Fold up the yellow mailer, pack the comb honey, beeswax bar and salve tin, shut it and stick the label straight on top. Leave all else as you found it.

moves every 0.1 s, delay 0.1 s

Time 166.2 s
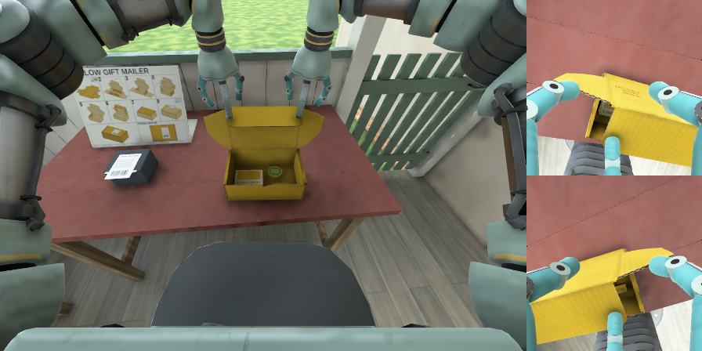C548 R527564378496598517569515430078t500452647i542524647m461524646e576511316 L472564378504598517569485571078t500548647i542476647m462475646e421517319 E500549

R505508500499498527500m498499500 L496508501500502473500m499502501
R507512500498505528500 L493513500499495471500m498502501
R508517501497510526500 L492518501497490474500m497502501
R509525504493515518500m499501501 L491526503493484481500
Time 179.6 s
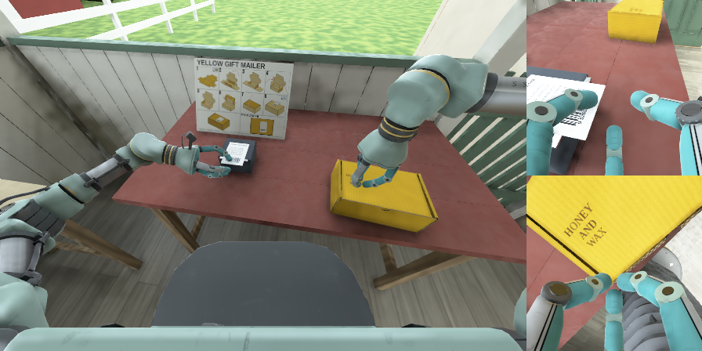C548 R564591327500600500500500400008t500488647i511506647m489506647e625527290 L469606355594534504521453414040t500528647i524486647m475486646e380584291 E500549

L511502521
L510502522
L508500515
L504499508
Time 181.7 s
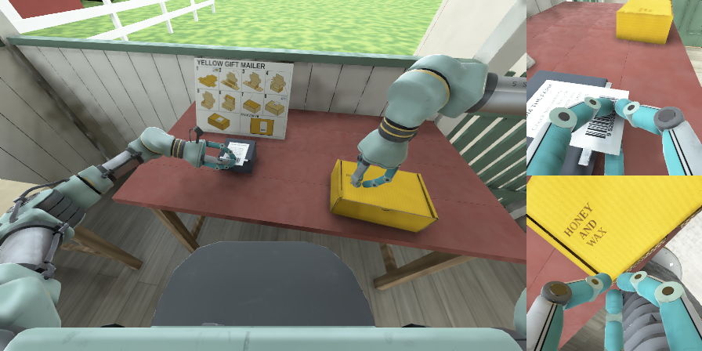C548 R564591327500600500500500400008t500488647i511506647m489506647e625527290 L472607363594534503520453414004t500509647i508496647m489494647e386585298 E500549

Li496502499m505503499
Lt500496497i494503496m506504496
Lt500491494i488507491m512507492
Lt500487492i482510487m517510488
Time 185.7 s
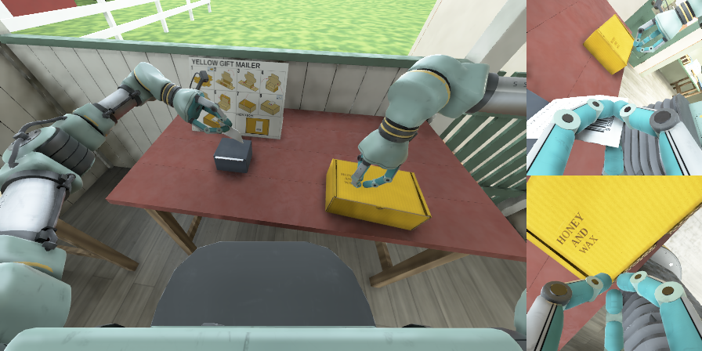C548 R565590327501600500500500400008t500488647i511506647m489506647e625527291 L473574366589537473530409472000t500506646i506496647m493495646e399559315 E500549

B490447467
B488441463
B487437461
B488438460
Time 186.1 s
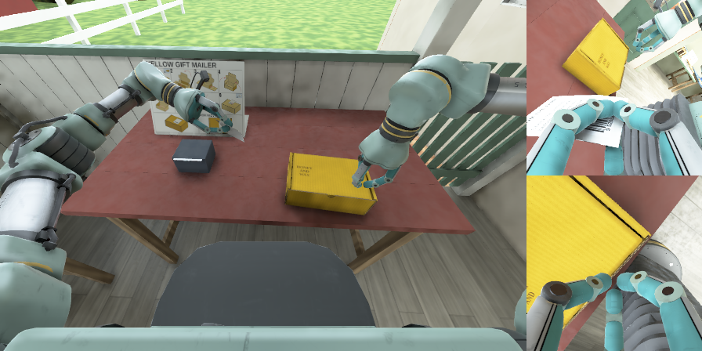C548 R564591327500600500500500400008t500488647i511506647m489506647e621527291 L473574366588538473530409472000t500506646i506496647m493495646e395559314 E500549

B488441462
B490448466
B492456473
B494467479
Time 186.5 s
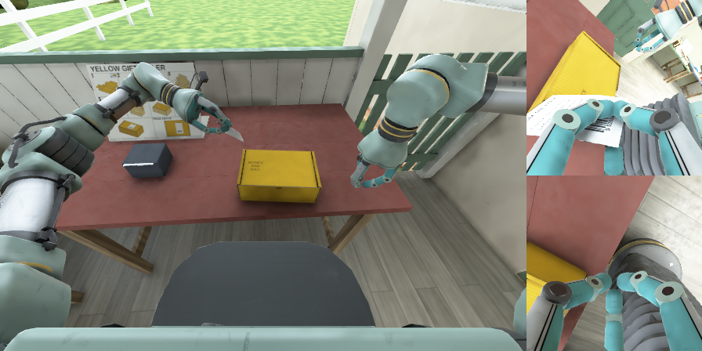C548 R563591328499600501500501400008t500488647i511506647m489506647e620527292 L471573366588538473531409472000t500506646i506496647m493495646e394559315 E500549

B496480488
hold
hold
hold
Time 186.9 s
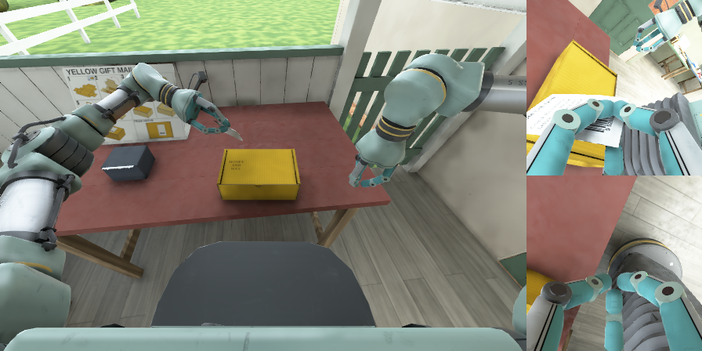C548 R562591328499600500500500400008t500488647i511506647m489506647e622527291 L471574366588538473531409472000t500506646i506496647m493495646e397559316 E500549

hold
hold
hold
hold
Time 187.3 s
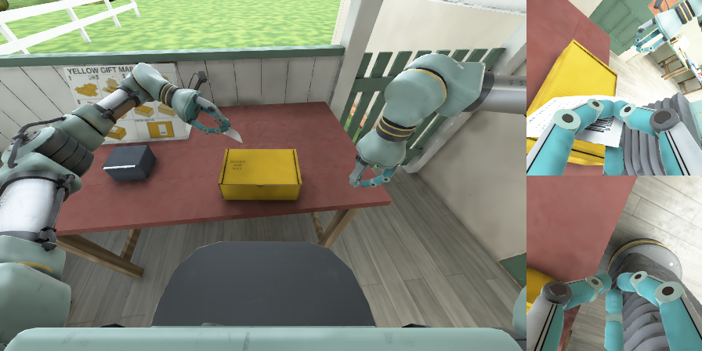C548 R563591328500600500500500400008t500488647i511506647m489506647e622527291 L471574366588538473531409472000t500506646i506496647m493495646e397559316 E500549

R486501512499505504500 L515504495499493497500
R474501525498509508500 L532508491498486494500
R463502535498513511500 L545510487497481492500
R460502539498515512500 L549509486496478491500t500490495i486508491m512508493
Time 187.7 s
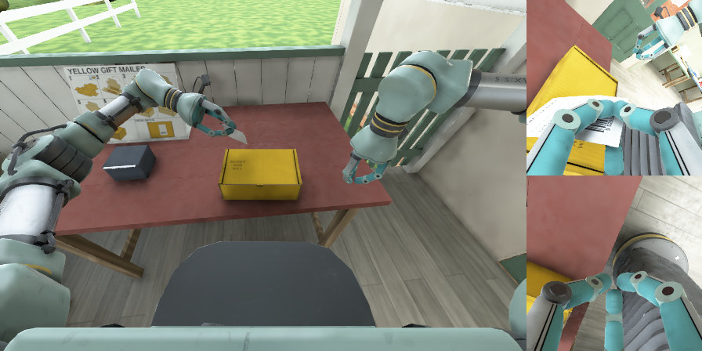C548 R558591332495600499494499400008t500488647i511506647m489506647e621527294 L477575365591535480530408475000t500506646i506496647m493495646e395563314 E500549

R459501539498515513500 L551508485496477490500t500489494i485509490m514509491
R459501539498515513500 L550509485496478489500t500488493i483510488m515509490
R459502539498515513500 L542513487497481490500
R459502539498516513500 L531519488498486493500
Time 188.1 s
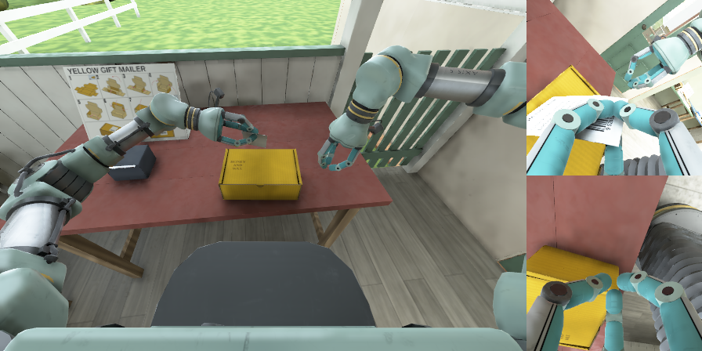C548 R544591345481598498478494403008t500488647i511506647m489506647e613531303 L493578361597525501525404486000t500506646i506497646m493495646e391574309 E500549

R458502539498516513500 L518523486501492495500
R458502539498515513500 L509526482505496498500t500490495i486508491m513508492
R458502539498515513500 L503527478508498499500t500492496i488507493m510507494
R461502537498514513500 L500528476510499500500
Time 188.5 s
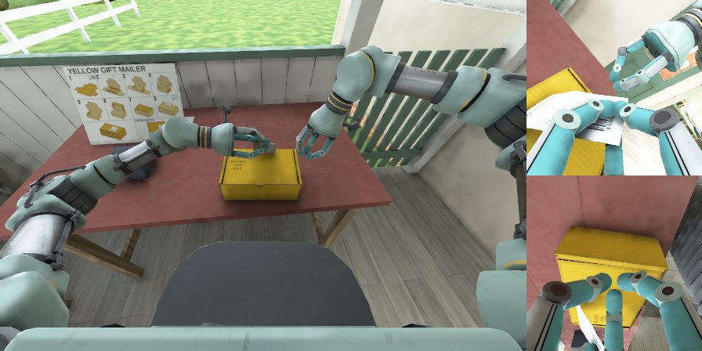C548 R530592358467594500463487408008t500488647i511506647m489506647e604536311 L500585357597520511522403487000t500506646i506497647m493495646e390582305 E500549

R472501526499511509500 L500529476511500500500
L500529478510500500500i488507492
L500521484507500501500t500491495
R499500500
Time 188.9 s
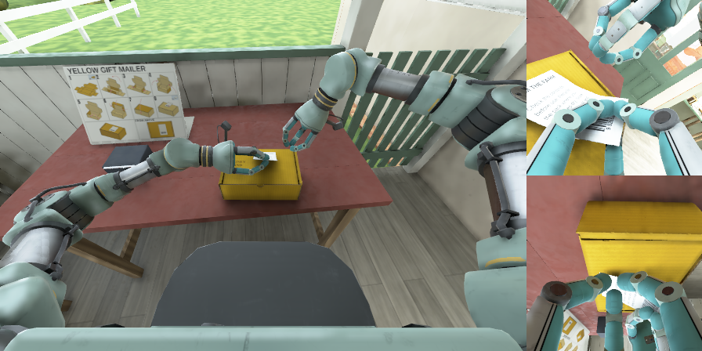C548 R521592367459591502454482413008t500488647i511506647m489506647e597541317 L500595350597519514522405476000t500506646i506497647m492495646e388588299 E500549

R500500499500500501500 L501505496
L501502498501501500500
hold
hold
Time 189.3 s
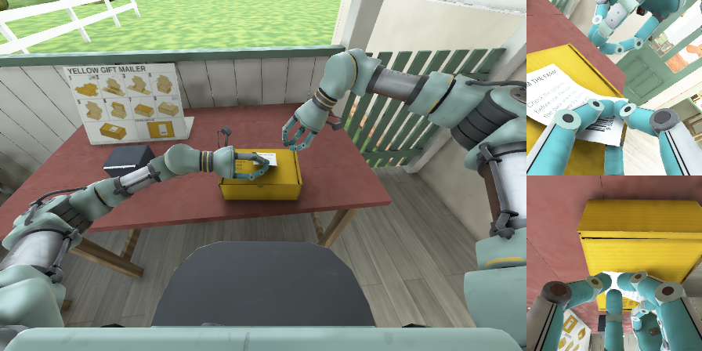C548 R521592367458591503454481413008t500488647i511506647m489506647e597541317 L500597349597519514522406474000t500506646i506497647m492495646e387590298 E500549

hold
hold
L505501500498497500500
R497501499 L509502500495494500500e500489507
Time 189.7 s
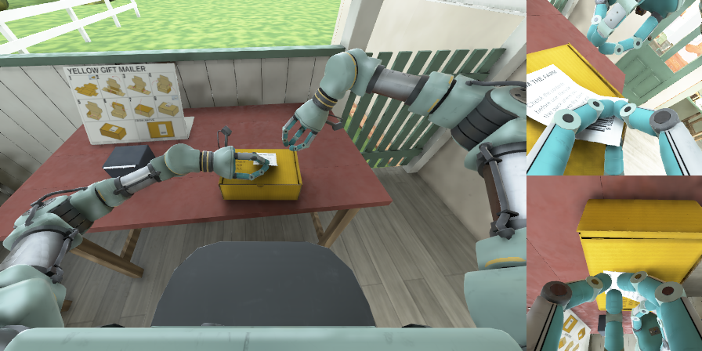C548 R521592367458591502454481413008t500488647i511506647m489506647e597541317 L500596349597519514522406474000t500506646i506497647m492495646e387590298 E500549

R484506498 L509503499490494500500e500487508
R468512498 L505505498485496500500e501489507
R456516497 L501506498482499500500
R452518497 L500506498482500500500
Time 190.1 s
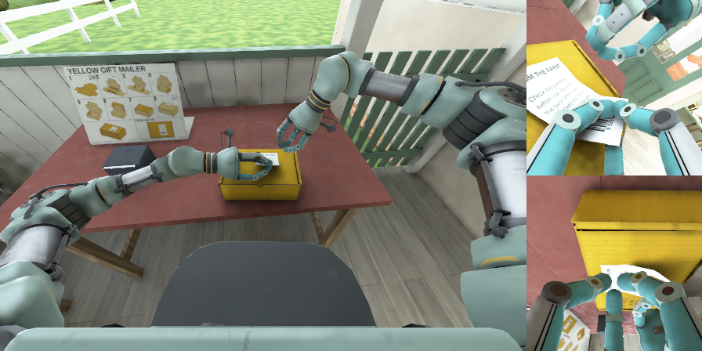C548 R515594367458591502454481413008t500488647i511506647m489506647e594542318 L502598349596521517523404486000t500506646i506497647m492495646e387587300 E500549

R460518497 L500505498487500501500
R470518497
R481519497
R489518498 L500500499499500500500
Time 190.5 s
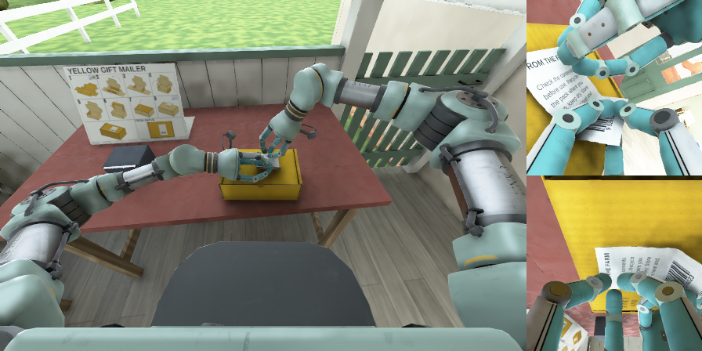C548 R503600366458591502454481413008t500488647i511506647m489506647e585545323 L502599349596524514524403500000t500506646i506497647m492495646e388586301 E500549

R495514498
hold
hold
hold
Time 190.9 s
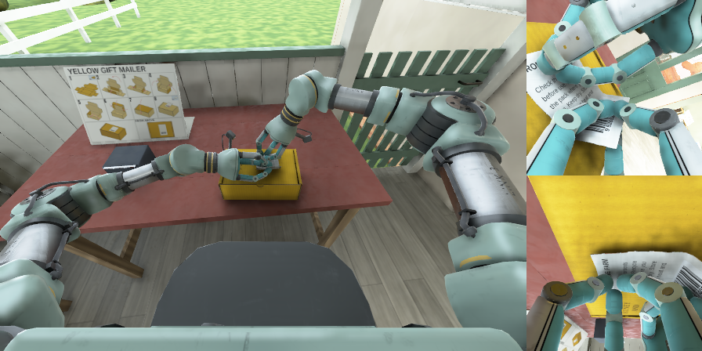C548 R501603366458590503454482413006t500490645i509506646m489506647e583547324 L502599349596524514524403501000t500506646i506497647m492495646e387585301 E500549

Rt500497502
Ri502499501
Rt500496502 L500501499
Rt500495503
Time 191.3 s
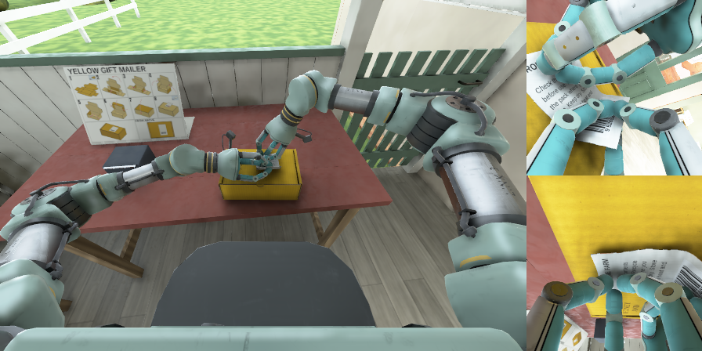C548 R501603366458590503454482413006t500490645i509506646m489506647e583547324 L502599349596523514524403501000t500506646i506497647m492495646e387586301 E500549

Ri503499502
Rt500495503 L500501500
Rt500494503
Ri504500501
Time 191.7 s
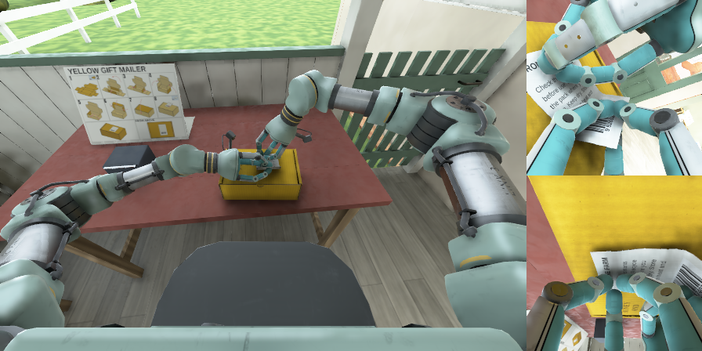C548 R501602366458590503454482413006t500490646i509506647m489506647e583547324 L502599349596523514524403500000t500506646i506497647m492495646e387586301 E500549

Rt500494503
L500500499t500496498i494504497m506503497
Rt500493503i505500501 L500499498t500499500i500501500m501500500
L500497497t500501500i501499500m499499500
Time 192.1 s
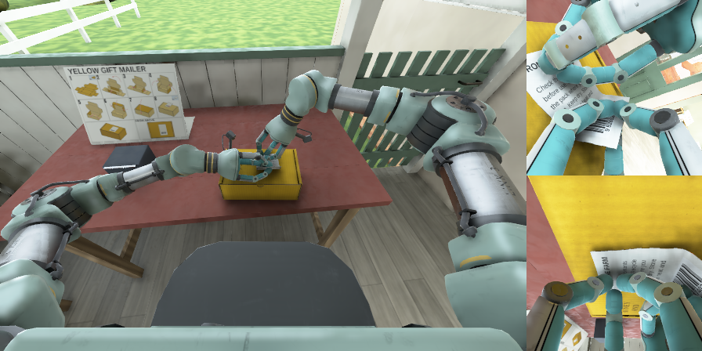C548 R501602366458590503454482413006t500490646i509506646m489506647e583547324 L502599349596523514524403501000t500506646i506497647m492495646e388586301 E500549

L500497497t500503500i502499500m497499500
Rt500492504i504500502 L500497497t500504499i503498499m496499499
L500497497t500508500i507496500m492497500
L500497497t500513500i514491499m486493500
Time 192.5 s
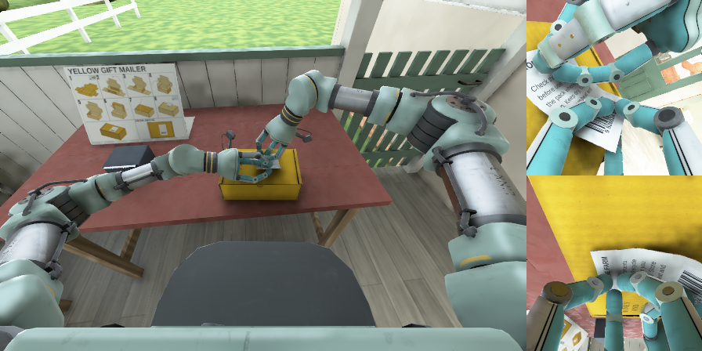C548 R501602366458590503454482413006t500490646i510506646m489506647e583547324 L502598348596523514524403501006t500510646i509496647m489492646e387585301 E500549

Rt500491504 L499498497i514491499m485494499
L499499496i508495500m485496500
L499500495i502499500m487498500
Ri504500502 L500500495t500501500i498501501m489500501
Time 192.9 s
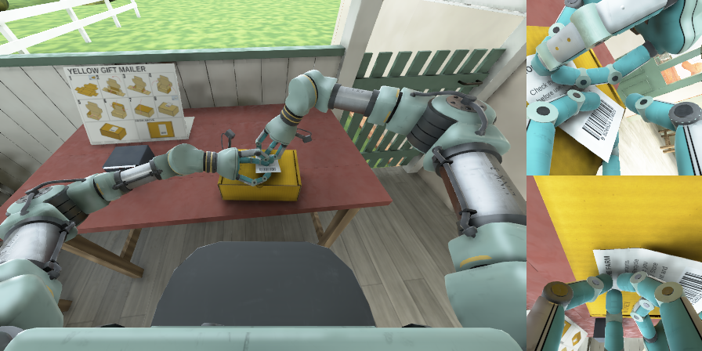C548 R501602366457590503454481413007t500489646i510506647m489506647e583547324 L502598348596523514524403500032t500522646i522487646m480484645e387584301 E500549

Rt500490504
Lm491502502
Lm491503502
Lm491504502
Lm491505502
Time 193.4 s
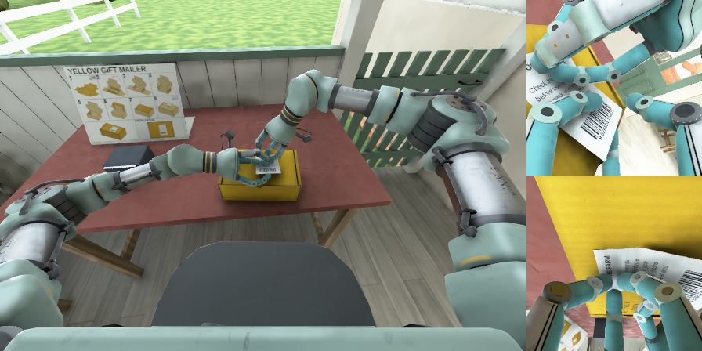C548 R501602366458590503454481413007t500489646i510506647m489506647e583547324 L502598347596523514524403500033t500523646i520489647m478483645e386584301 E500549

Rt500489504 Lm492506502
Lm494506502
Lm507502500
Ri504501502 Lm510500499
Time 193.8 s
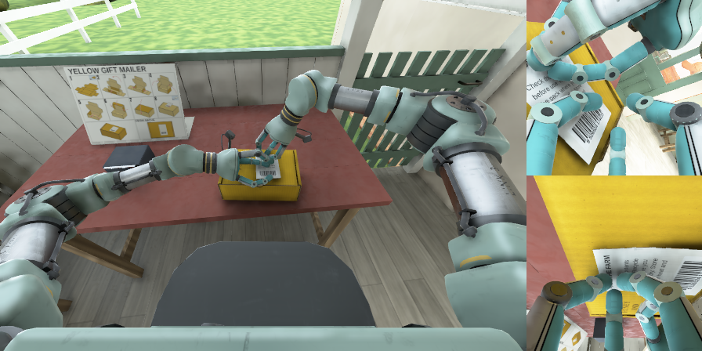C548 R501602366457590503454481413007t500488646i510505647m489506647e583547324 L502597347596523514524403500036t500523646i520489647m470489647e386584301 E500549

hold
hold
R500499498500501499500t500485503i508504501m497502500 L478496497505502500500t500503500i503498500m499498500
R500493496499503498500t500475502i516509501m490506500 L456492495510503500500
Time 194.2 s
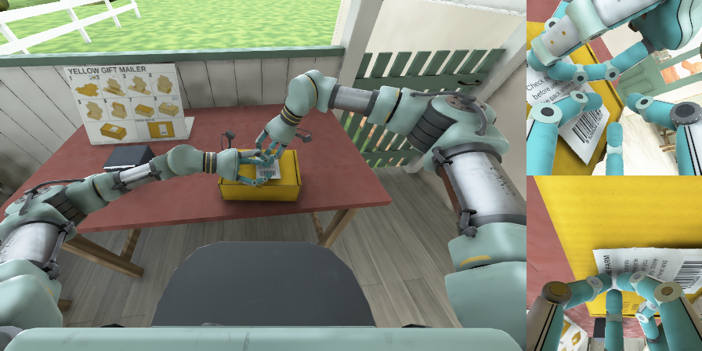C548 R501602366457590503454481413007t500488646i510505647m489506647e583547324 L502598347596523514524403500030t500523646i520489647m479489647e386584301 E500549

R500491496498508495500t500471501i520511500m489507500 L437488493514505499500
R499494496497513491500t500477500i510506500m491505500 L432486491515505499500
R499498497497516488500t500493499i501501499 L431485491516506499500
R499500498496517486500t500510500i496499500 L431485492516506499500
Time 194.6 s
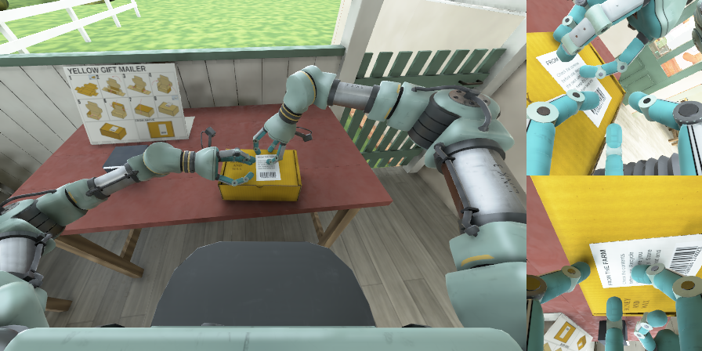C548 R501600365462592504447482417046t500461648i527515647m479512647e582544324 L486594345597522513523404488036t500526647i523487647m478487647e377585290 E500549

R500501499496518485500t500514500 L431485492516506499500
R499501499496519485500t500511499 L434486492515505499500
R499501499496519485500 L453489494511504499500
R499502499496519486500 L474494496
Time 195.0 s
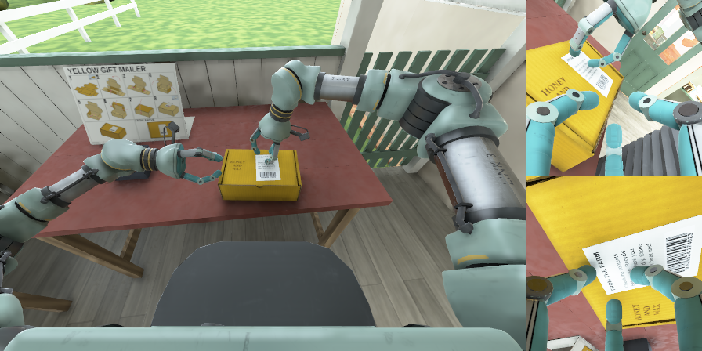C548 R501601365478597506430488430038t500472647i523514647m477513647e574538325 L463590343598519510521407470036t500526647i523487647m477487647e368582277 E500549

R499502500496518486500t500501500
R500502500496517486500
R500501499498512490500
R500500499499507494500
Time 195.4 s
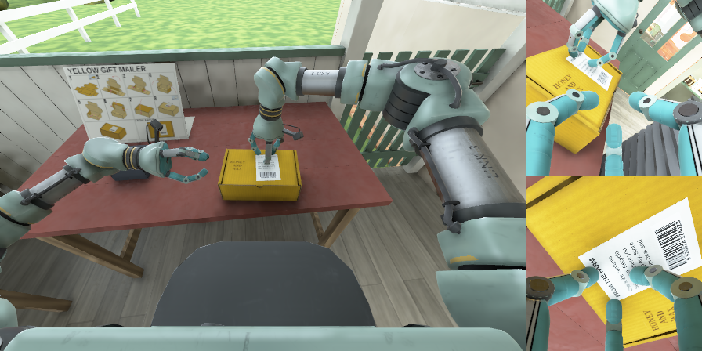C548 R501601365495600504416498446036t500473647i523513647m477513647e564534326 L456588342598518509520409464036t500526647i523487647m477487647e366581274 E500549

hold
hold
hold
hold
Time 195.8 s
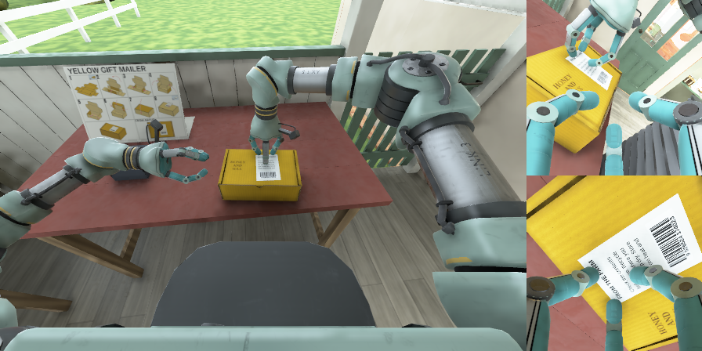C548 R501601365500600503413502452036t500474647i523513647m477513647e560533327 L457588342598518509520409464036t500526647i523487647m477487647e366581274 E500549

hold
hold
L502500499
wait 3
R503505493500496500500
R504508485500493500500
